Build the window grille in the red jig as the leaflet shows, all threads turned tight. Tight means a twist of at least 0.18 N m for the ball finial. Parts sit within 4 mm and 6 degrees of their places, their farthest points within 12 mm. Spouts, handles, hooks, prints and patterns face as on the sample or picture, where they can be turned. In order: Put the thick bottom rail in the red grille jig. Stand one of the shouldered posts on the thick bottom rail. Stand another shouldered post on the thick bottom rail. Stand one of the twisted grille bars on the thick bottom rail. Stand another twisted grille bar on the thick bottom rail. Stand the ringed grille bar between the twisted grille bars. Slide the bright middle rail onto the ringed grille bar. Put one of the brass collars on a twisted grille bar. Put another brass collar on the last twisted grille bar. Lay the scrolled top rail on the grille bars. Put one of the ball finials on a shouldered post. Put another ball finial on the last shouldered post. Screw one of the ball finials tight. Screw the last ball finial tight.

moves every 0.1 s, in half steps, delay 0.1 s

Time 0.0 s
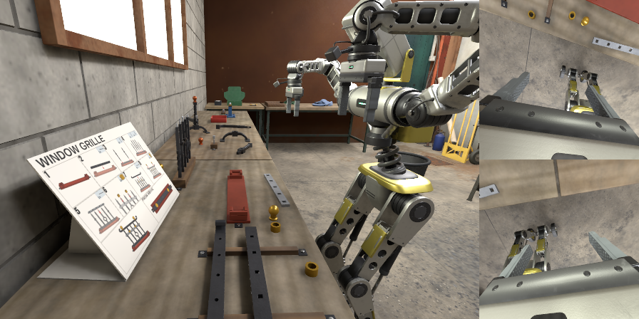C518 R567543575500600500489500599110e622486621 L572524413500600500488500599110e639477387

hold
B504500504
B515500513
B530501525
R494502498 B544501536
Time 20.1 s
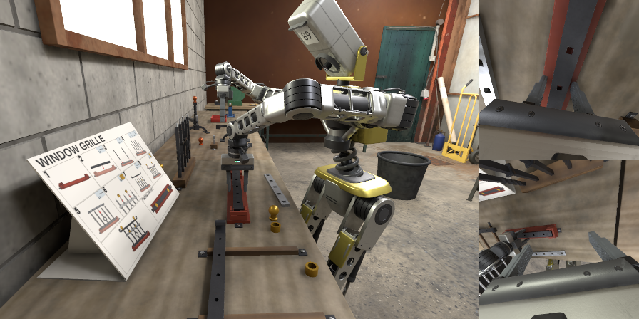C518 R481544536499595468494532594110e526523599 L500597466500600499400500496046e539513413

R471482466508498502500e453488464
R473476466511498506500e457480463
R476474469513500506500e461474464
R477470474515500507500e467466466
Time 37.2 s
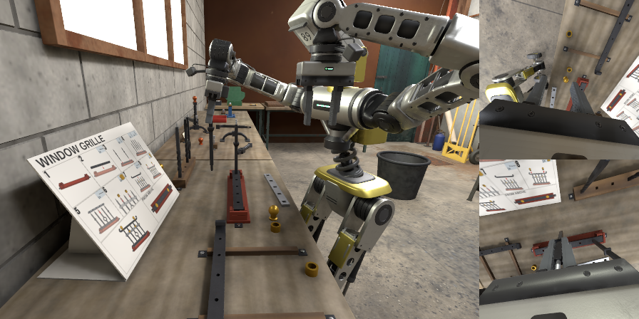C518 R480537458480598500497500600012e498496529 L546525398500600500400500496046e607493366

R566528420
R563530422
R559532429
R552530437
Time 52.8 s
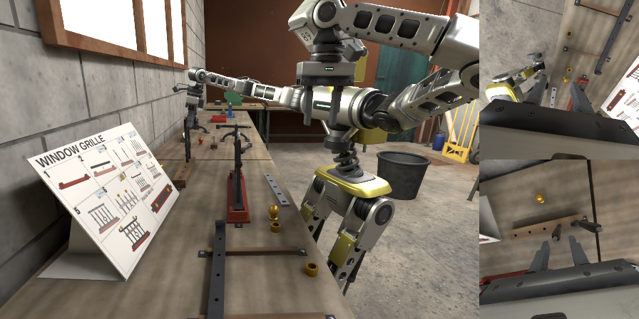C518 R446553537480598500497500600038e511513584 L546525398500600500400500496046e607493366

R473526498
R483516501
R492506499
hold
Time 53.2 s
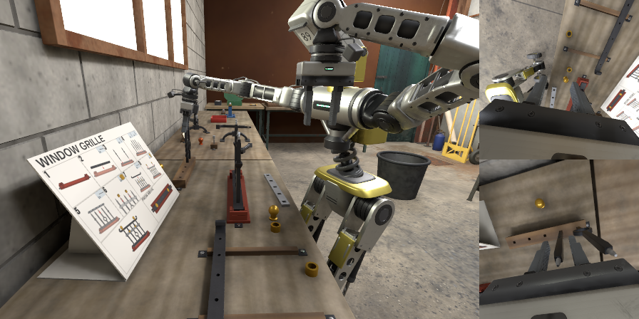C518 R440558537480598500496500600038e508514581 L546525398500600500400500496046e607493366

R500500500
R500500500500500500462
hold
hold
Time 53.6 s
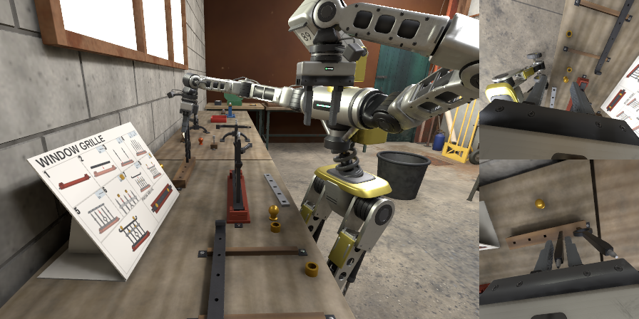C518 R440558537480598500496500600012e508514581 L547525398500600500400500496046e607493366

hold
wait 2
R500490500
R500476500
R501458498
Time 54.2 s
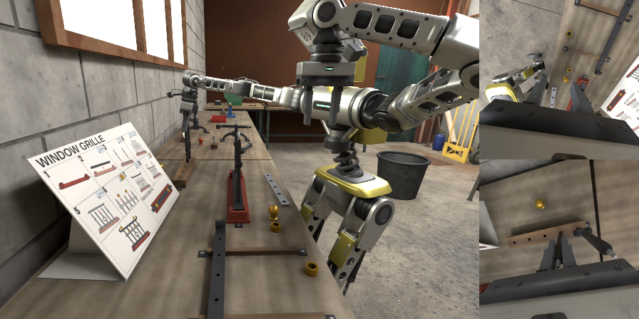C518 R440557537480598500496499600012e508513581 L546525398500600500400500496046e607493366

R503448497
R509452486
R519462473
R535472450
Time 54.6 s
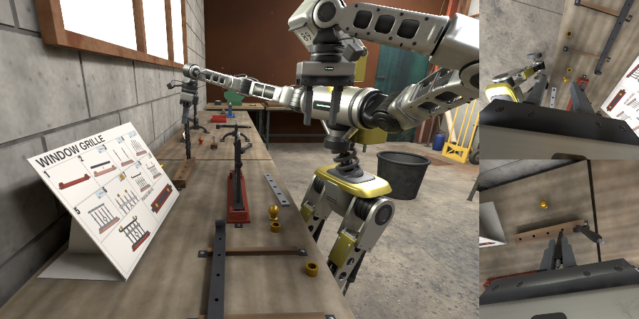C518 R442547534480598500496500600012e507510579 L546525398500600500400500496046e607493366

R549478434
R557486422
R562490417
R564496418e489484475
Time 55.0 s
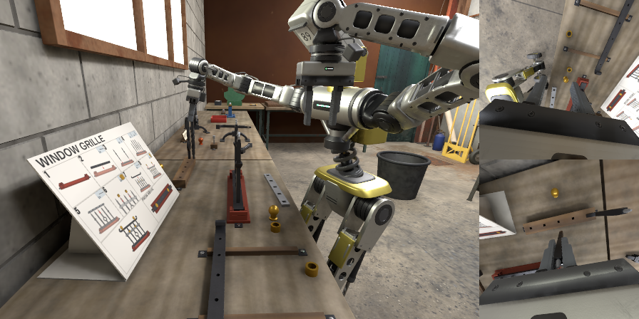C518 R452544521480598500497499600012e506508577 L546525398500600500400500496046e607493366

R566498420e486484470
R567500421e486484466
R569500421
R571502424
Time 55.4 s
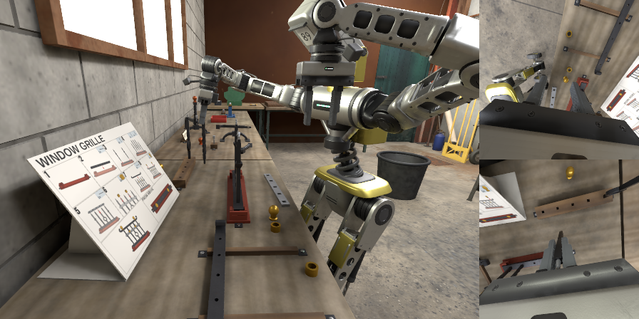C518 R466544504480598500497499600012e503505571 L546525398500600500400500496046e607493366

R574504427
R578506433
R581506438
R579508450
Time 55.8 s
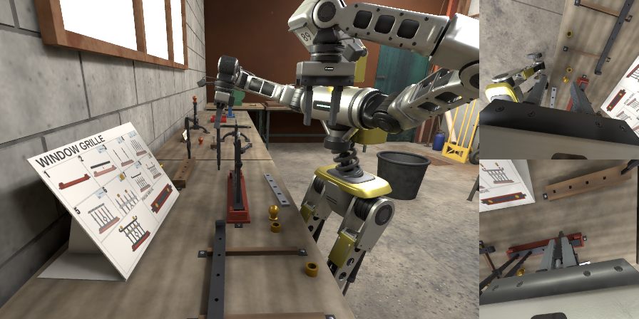C518 R483545488480598500497499600012e500503561 L546525398500600500400500496046e607493366

R573508463e494486467
R555506480e499486479
R536502493e501490490
R517502499
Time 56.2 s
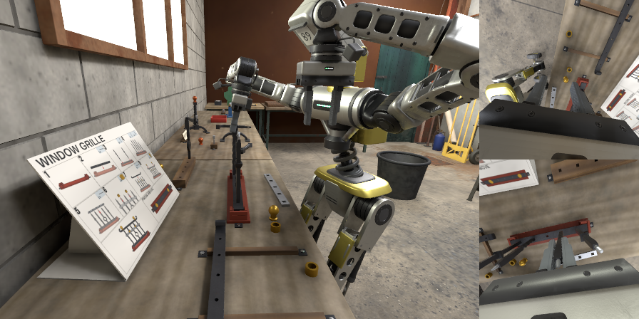C518 R496547482480598500497499600012e498500553 L547525398500600500400500496046e607492366

hold
R500498500
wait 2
R500508500
R500516500
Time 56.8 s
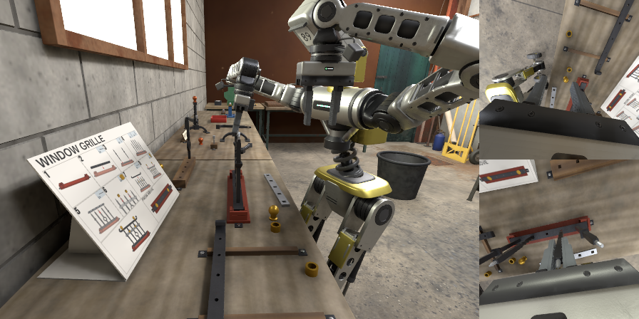C518 R498547482480598500496500600012e498500553 L546525398500600500400500496046e607493366

R500522500
R500524500
R500522500
R500518500
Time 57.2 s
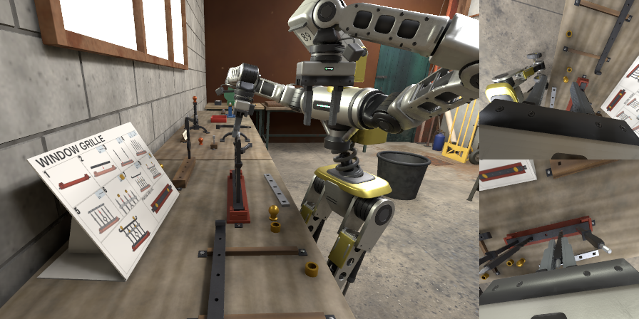C518 R497552481480598500497500600012e498502553 L546525398500600500400500496046e607493366

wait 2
R500502500
hold
R500504500
R500510500
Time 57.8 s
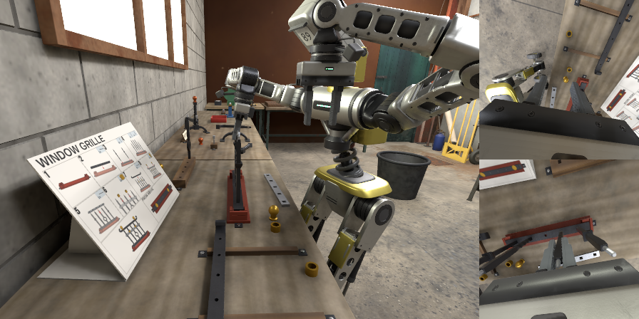C518 R498554481480598500496500600012e498503553 L547525398500600500400500496046e607493366

R500516500
R500520500
R500520500
R500508500
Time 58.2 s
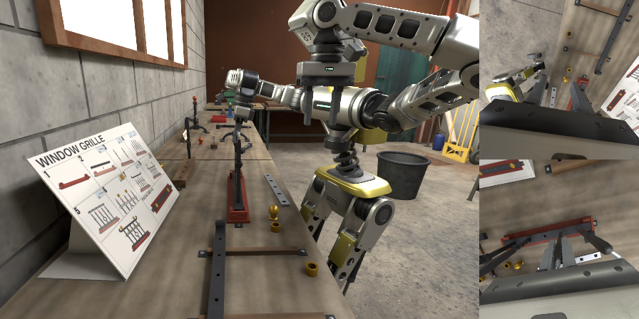C518 R498556481480598500497500600012e497504553 L547525398500600500400500496046e607493366

R500502500500500500526
hold
hold
R500498500
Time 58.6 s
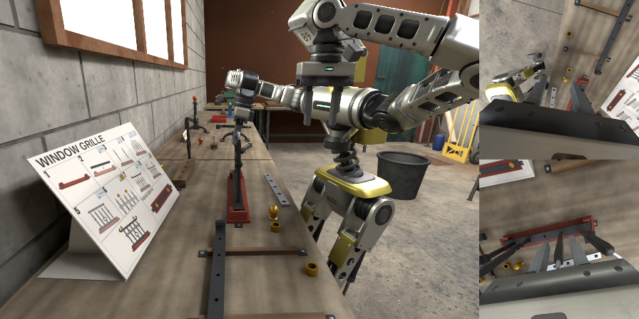C518 R498557482480598500497500600038e497504553 L547525398500600500400500496046e607493366

hold
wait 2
R500488500
R496474501
R482458503
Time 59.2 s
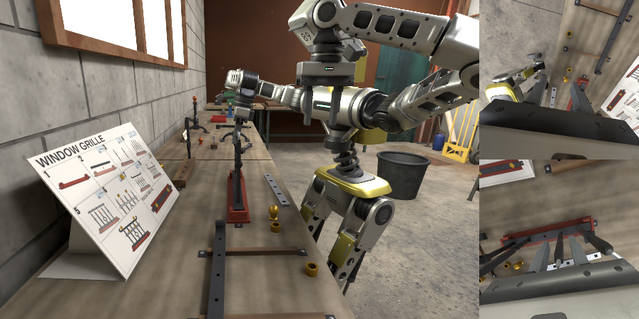C518 R498556482480598500497500600038e497504553 L546525398500600500400500496046e607493366

R468448507
R454444519
R443448534e512486533
R439460554e516494547
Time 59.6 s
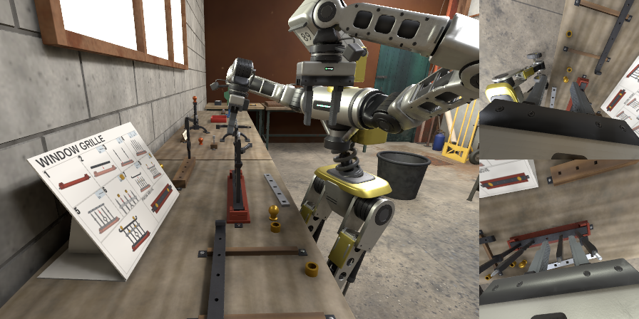C518 R490544484480598500497500600038e499500557 L547525398500600500400500496046e607493366

R440474569e518506556
R443488580e522514564
R447498586
R452506590
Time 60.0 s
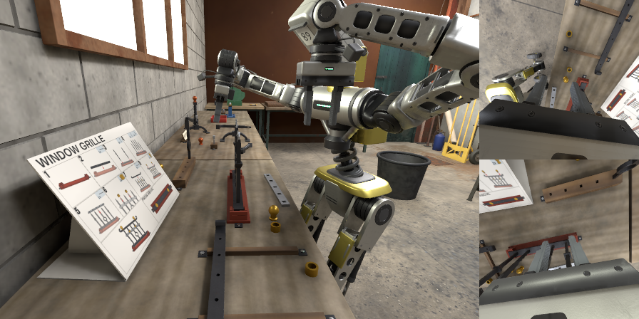C518 R479539497480598499496500600038e502501567 L546525398500600500400500496046e607493366

R456512591
R458516592
R458518592500500500500
R458518592
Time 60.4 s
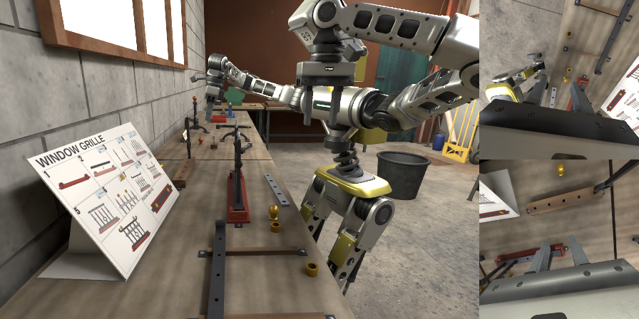C518 R468542519480598499496500600038e510509583 L547525398500600500400500496046e607493366

R460518592
R458516592
R459516590
R459512581
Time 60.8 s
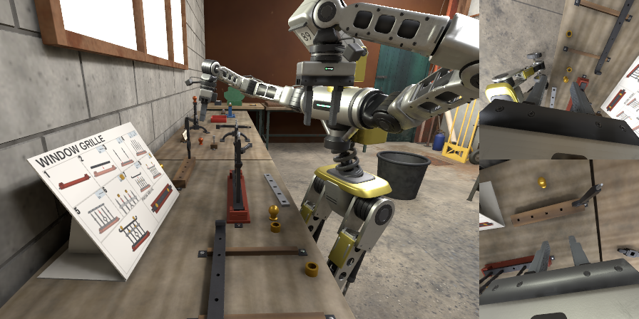C518 R460545536480598499496500600038e515513589 L547525398500600500400500496046e607493366

R462506572
R471502552e508496507
R481500532
R491498514
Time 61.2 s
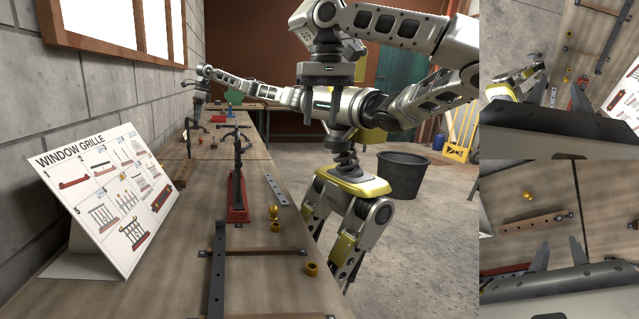C518 R452547552480598499496500600038e519514593 L546525398500600500400500496046e607492366

hold
hold
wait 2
R494506498
R485514500
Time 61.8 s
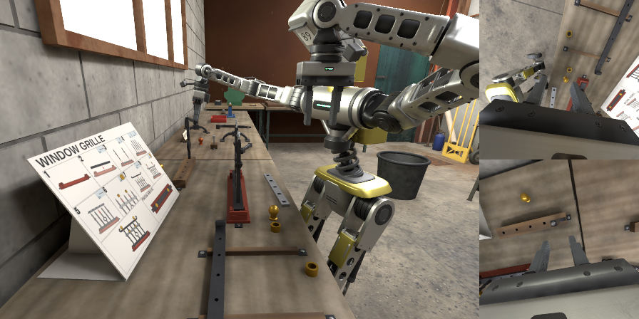C518 R451547553480598499496500600038e519514593 L547525398500600500400500496046e607493366

R473526500
R463536498
R461538498
R465536499
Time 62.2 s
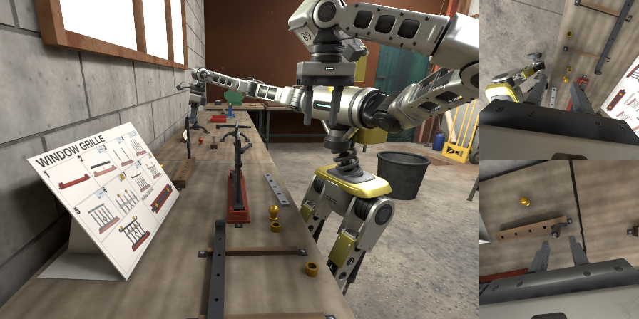C518 R445553553480598499496500600038e515515590 L547525398500600500400500496046e607493366

R475526500
R484516499
R492508499
hold
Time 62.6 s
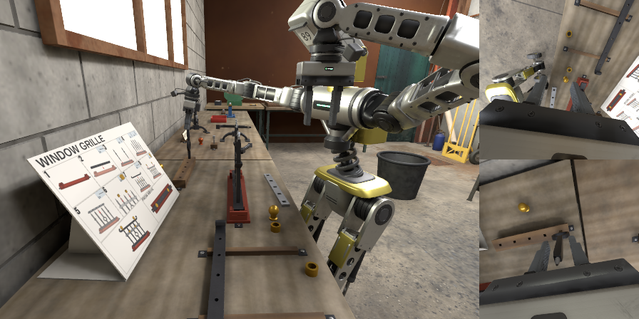C518 R440558553480598499496500600038e513515587 L547525398500600500400500496046e607493366

hold
R500500500500500500462
hold
hold
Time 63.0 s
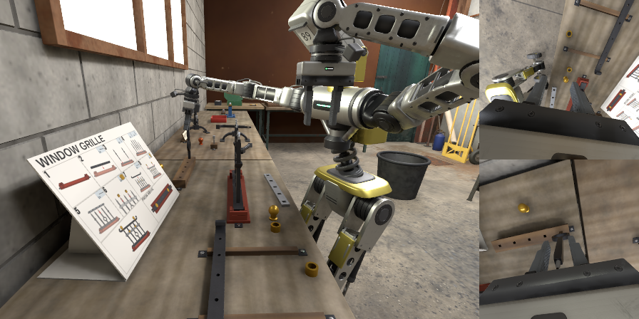C518 R440558553480598499496500600011e513515587 L547525398500600500400500496046e607493366

hold
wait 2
R500488500
R500474500
R501456498
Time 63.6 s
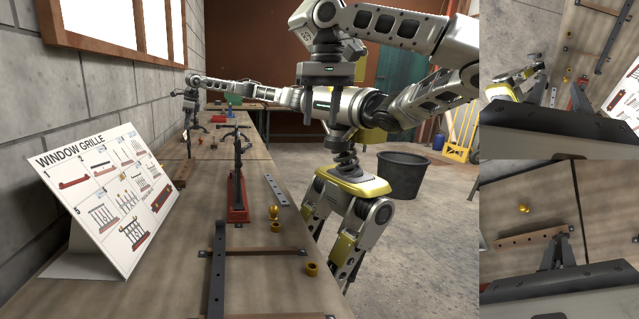C518 R440557553480598499496500600012e513515587 L546525398500600500400500496046e607493366

R504448495
R508452482
R515466465
R528474440
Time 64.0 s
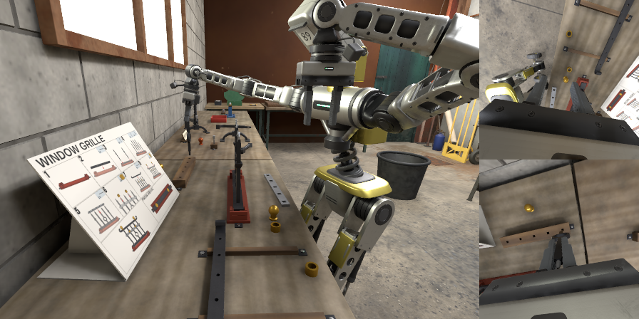C518 R441547549480598499496500600012e512512585 L546525398500600500400500496046e607492366

R538480420
R544486409
R545490407e486480477
R547494406e482482471
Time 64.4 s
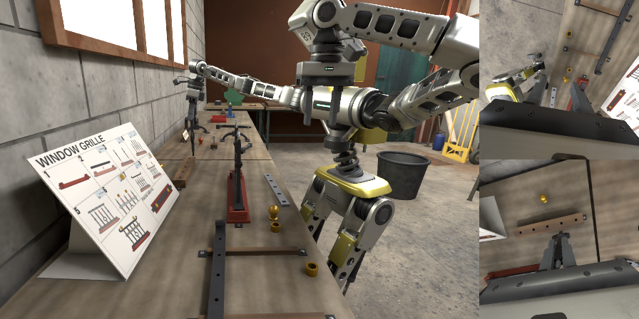C518 R450544531480598500496500600012e509509581 L546525398500600500400500496046e607493366

R548494404e479486466
R550498405e479484462
R551498407e477484455
R551498407
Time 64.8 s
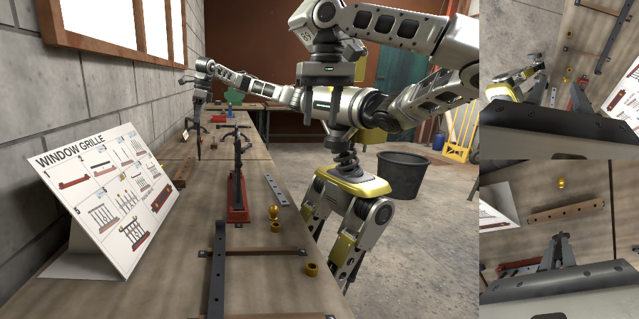C518 R459544513480598500496500600012e506507576 L546525398500600500400500496046e607493366

R553500408
R554502410
R556502411
R558502411
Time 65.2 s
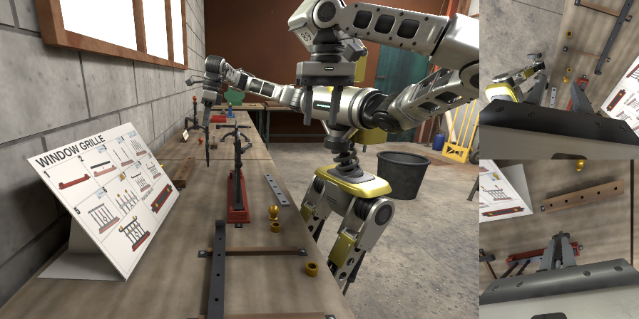C518 R471544494480598500496500600012e501504564 L546525398500600500400500496046e607493366

R562504413e487480431
R566506418
R569504423
R570506434
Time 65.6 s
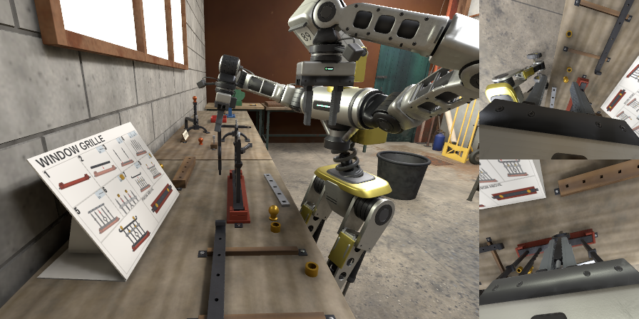C518 R486545473480598500496500600012e497500545 L546525398500600499400500496046e607493366

R567506448
R553504471
R536502486
R518500497
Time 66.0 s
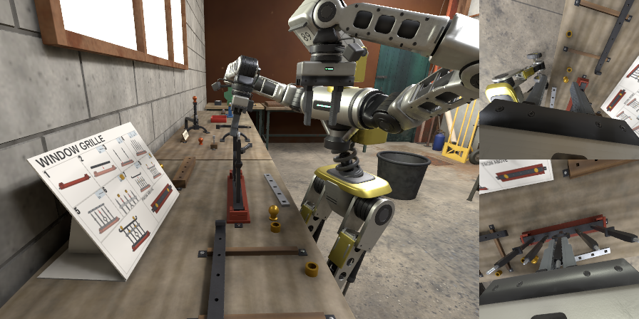C518 R497547466480598499496500600012e497499538 L547525398500600500400500496046e607493366

hold
hold
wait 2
R500508500
R500518500
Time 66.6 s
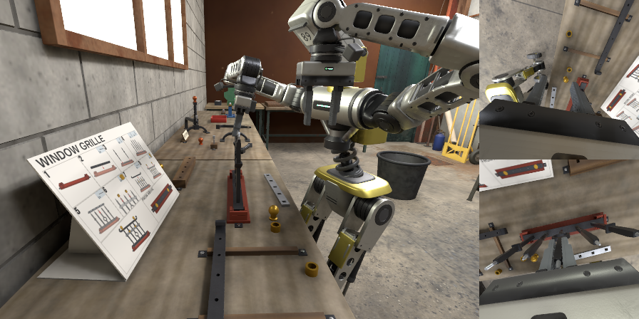C518 R498547466480598499496500600012e497499537 L546525398500600500400500496046e607493366

R502524501
R502524501
R500520500
R500516500
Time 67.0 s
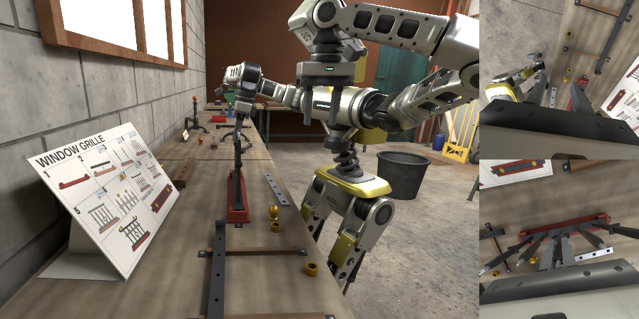C518 R498551466480598499496500600012e496501537 L546525398500600500400500496046e607493366

R500510500
R500506500
hold
hold
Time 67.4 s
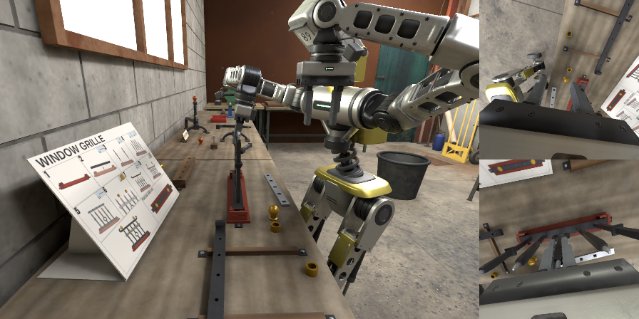C518 R498554466480598499496500600012e496502537 L547525398500600500400500496046e607493366

R500510500
R500518500
R500522500
R500520500
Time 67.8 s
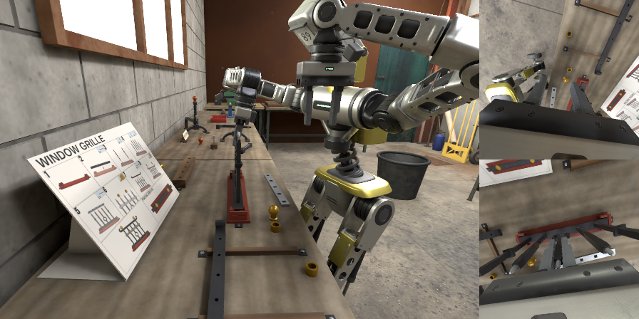C518 R498556466480598499496500600012e496503537 L547525398500600500400500496046e607493366

R500510500
R500500500500500500526
hold
hold
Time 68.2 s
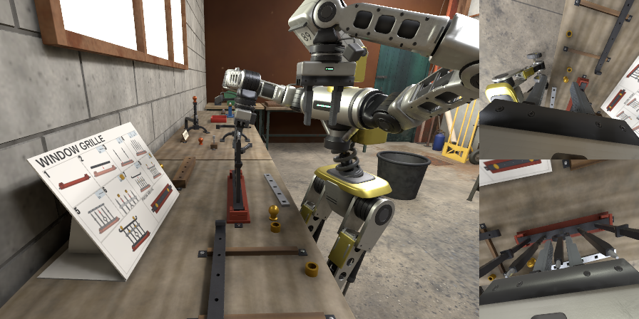C518 R498557466480598500496500600038e495504537 L546525398500600500400500496046e607493366

hold
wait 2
R500486500
R500470500 L499502502
R500442500e510466501 L499508510
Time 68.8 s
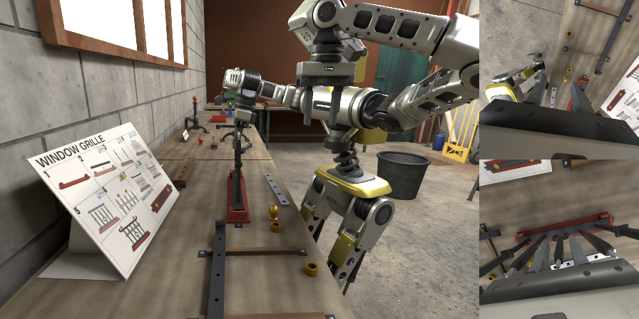C518 R498556466480598499496500600038e496503537 L546525398500600500400500496046e607493366

R499420502 L497516522
R499408510 L495530542
R497410522 L492546563500498500500e474486508
R494424544 L490556577e462482513
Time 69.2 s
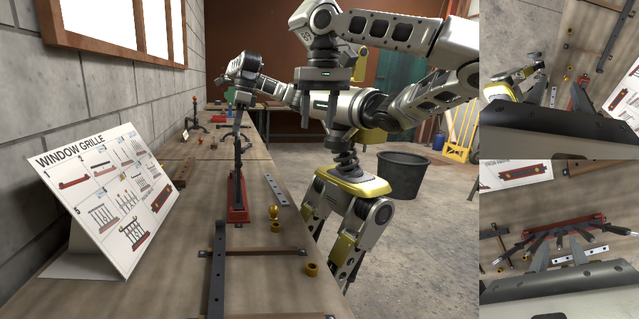C518 R498540467480598499496500600038e498496538 L546529402500600499400500496046e605492366

R492440563e519470559 L490560583500498500500e453482516
R490458583e524476581 L489562587e441482521
R489470599e524494596 L491564587502498501500e433482525
R492484609e524510600 L489564587502496501500e427484531
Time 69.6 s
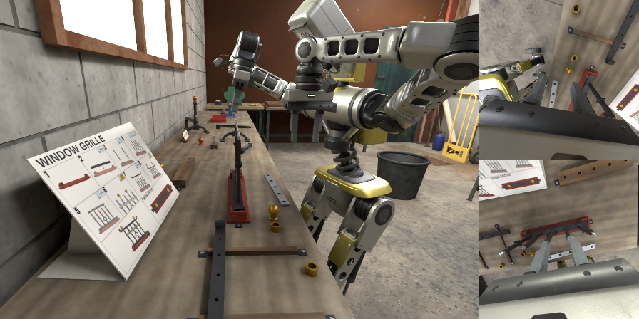C518 R496526482480598499496500600038e503490555 L543543422500600499400500494046e591487372

R492492609e536510602 L489562587502496501503e420486539
R492496609e542518599 L490562585e417490549
R494498609e541532593 L490562585
R496502610e541544587 L489562587500498500500
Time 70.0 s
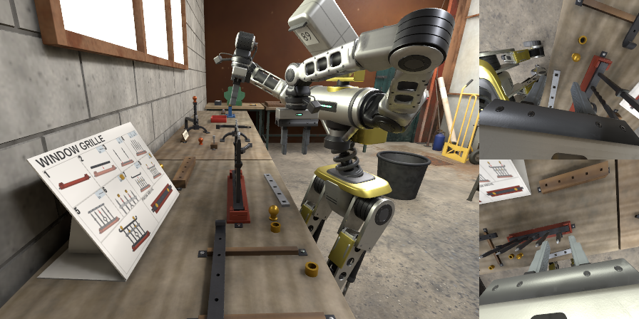C518 R495524503480598499496500600038e509492572 L542555438500600499400500492049e578485379

R494502609e545548582 L489562587500498500505
R494502603 L490564585502498501500
R496502591 L490564585
R498502565 L490562585501498503500
